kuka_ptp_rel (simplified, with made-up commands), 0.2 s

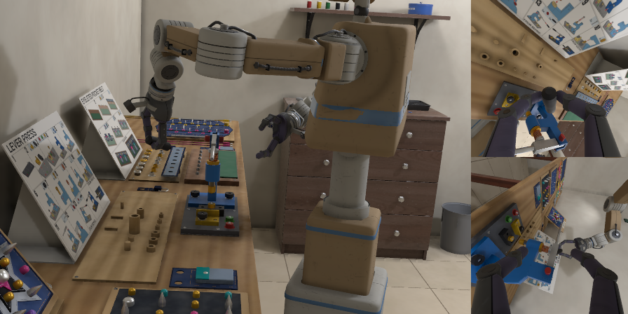R joints 38 48 -91 132 5 -13 30, 254 10 205, 26 94 -21, -10 24 97, 71, tips 0 -44 146, 0 44 147. L joints 94 58 -88 105 -64 4 -76, 465 270 233, 33 -39 -86, 73 -48 50, 17, tips 0 17 144, 0 -17 145. Torso joints 599. Base. Camera -182 1578 562, 30 -92 -24, -95 -32 5

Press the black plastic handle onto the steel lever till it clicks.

R: PTP_REL {A1 0.13, A2 0.04, A3 0.05, A4 0.18, A5 -0.09, A6 -0.15, A7 0.16}
R: GRIP(70.5)
L: PTP_REL {A1 1.35, A2 2.87, A3 -0.52, A4 -3.93, A5 -3.31, A6 10.97, A7 6.94}
L: GRIP(2.1)
SET_torso({t1 -1.1})
